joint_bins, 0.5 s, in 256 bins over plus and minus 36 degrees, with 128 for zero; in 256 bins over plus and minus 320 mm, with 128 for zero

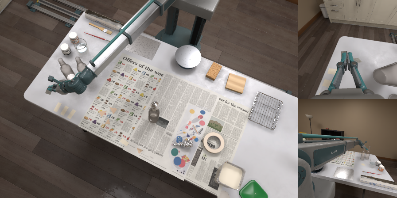R joints 15 84 231 242 -55 -62 -102, 996 -422 127, 21 -81 -55, -97 -26 0, 1. Torso joints 595. Base. Camera 1267 319 1436, -33 -15 -93, -44 90 1

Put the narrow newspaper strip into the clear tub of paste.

108 139 118 118 136 133 108 0 128 128 128 128
